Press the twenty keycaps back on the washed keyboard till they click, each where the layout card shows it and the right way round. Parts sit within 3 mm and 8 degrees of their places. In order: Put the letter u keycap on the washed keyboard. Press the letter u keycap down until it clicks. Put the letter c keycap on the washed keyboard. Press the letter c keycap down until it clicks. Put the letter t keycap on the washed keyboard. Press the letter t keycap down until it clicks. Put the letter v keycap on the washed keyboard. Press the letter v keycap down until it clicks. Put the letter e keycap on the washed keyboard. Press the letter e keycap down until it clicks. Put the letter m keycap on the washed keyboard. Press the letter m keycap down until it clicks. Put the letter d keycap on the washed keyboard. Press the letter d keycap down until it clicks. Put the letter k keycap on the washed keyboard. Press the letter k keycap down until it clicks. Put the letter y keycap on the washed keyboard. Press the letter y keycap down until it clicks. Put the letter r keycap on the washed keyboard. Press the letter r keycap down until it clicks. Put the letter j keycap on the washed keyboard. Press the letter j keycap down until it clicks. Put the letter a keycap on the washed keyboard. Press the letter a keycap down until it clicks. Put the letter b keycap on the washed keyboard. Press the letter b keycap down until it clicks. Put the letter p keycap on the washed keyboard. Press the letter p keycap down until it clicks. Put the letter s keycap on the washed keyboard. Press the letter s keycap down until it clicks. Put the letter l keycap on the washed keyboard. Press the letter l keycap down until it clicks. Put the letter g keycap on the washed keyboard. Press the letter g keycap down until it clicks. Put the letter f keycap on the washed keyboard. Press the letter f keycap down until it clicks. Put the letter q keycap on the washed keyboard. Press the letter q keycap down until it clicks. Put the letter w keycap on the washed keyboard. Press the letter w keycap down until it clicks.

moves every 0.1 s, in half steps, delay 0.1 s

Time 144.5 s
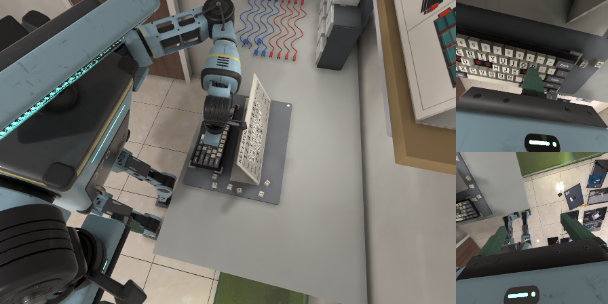C562 R451613254501600500476501403110e383558216 L482683354488599504473500404000e490612427

L504444498500552500500
L510434495500568500500e499460486
L515432492501576501500
L519434488503576500500
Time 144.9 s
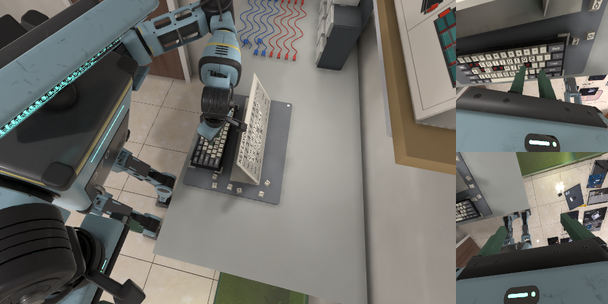C562 R451613254501600500476501403110e383557216 L484670353490599508433500426026e490605424

L525438485501578499500
L532442480500578500500
L536448476501578501500
L541452473501578499500e504478466
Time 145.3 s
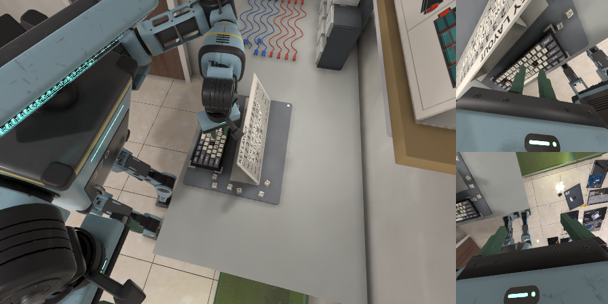C562 R451613254501600500476501403110e383557216 L491657349496599513403500474026e491601419

L548458468501578499500e504480466
L552466464501578499500e507492463
L558476460500578500500e508498461
L559490459500576500500
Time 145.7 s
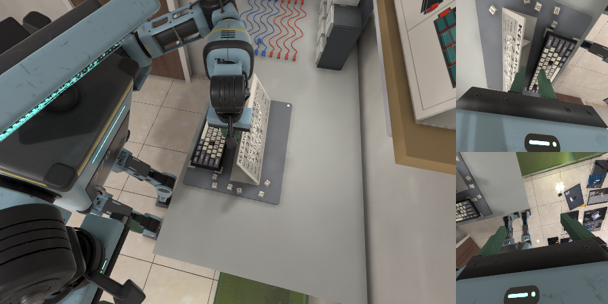C562 R451613254501600500476501403110e383558217 L502650341504599512405500532026e493598411

L560502458501576499500
L560514458501578499500
L557526458501578499500
L555536461499578499500e507522474
